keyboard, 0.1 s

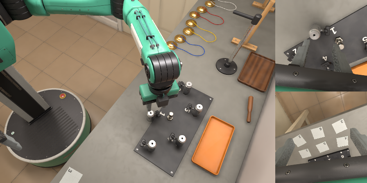R -337 454 75, 0 100 0, 70 0 72, 110. L 61 585 290, 0 100 -2, 96 0 26, 44. Camera 694, 0 86 51, 100 1 0

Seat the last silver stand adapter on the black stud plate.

L> a4 f8 s1
